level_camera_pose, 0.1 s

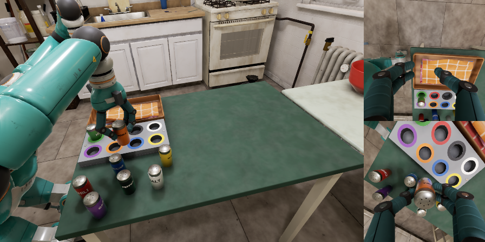R -197 337 404, 0 100 0, 56 0 83, 30, tips 0 -24 145, 12 23 146, -12 22 147. L -392 301 744, 0 100 0, 98 0 20, 40, tips 0 29 145, 12 -28 147, -12 -28 146. Base. Camera 480, -4 61 79, 100 6 0
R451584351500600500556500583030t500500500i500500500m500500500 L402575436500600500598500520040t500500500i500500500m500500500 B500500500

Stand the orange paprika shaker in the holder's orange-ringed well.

R446584355499600500556500583015t500513496i500490498m500489497 Lm500500501
